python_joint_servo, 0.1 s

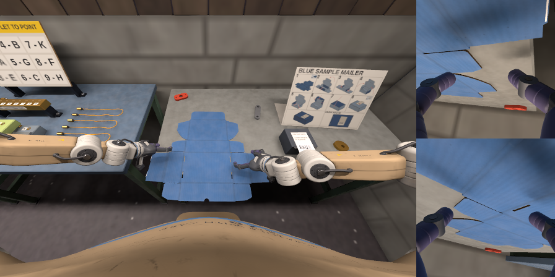R joints 59 45 -106 119 -12 -57 -6, 390 -172 845, 60 24 -77, -51 85 -13, 84, tips 0 -44 146, 0 56 145. L joints 74 49 -120 106 -5 -30 15, 451 220 840, 57 -34 -75, 33 93 -17, 58, tips 0 33 146, 0 -41 146. Torso joints 553. Base. Head 0 54. Camera 91 0 1412, 58 0 -81, 0 -100 0
right.servo_j([1.035, 0.791, -1.844, 2.079, -0.203, -0.991, -0.111])
right.gripper.move(0.084)
right.move_thumb(0.000, -0.044, 0.146)
right.move_index(0.000, 0.056, 0.145)
left.servo_j([1.284, 0.855, -2.090, 1.846, -0.090, -0.522, 0.268])
left.gripper.move(0.058)
left.move_thumb(0.000, 0.033, 0.146)
left.move_index(0.000, -0.041, 0.146)
torso.move(0.553)
base.move(0.000, 0.000, 0.000)
head.move(-0.001, 0.948)

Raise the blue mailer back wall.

right.servo_j([1.022, 0.740, -1.845, 2.162, -0.288, -1.005, -0.111])
right.gripper.move(0.074)
right.move_thumb(0.000, -0.045, 0.146)
right.move_index(0.000, 0.046, 0.147)
left.servo_j([1.286, 0.913, -2.044, 1.756, -0.090, -0.225, 0.354])
left.gripper.move(0.050)
left.move_index(0.000, -0.033, 0.147)
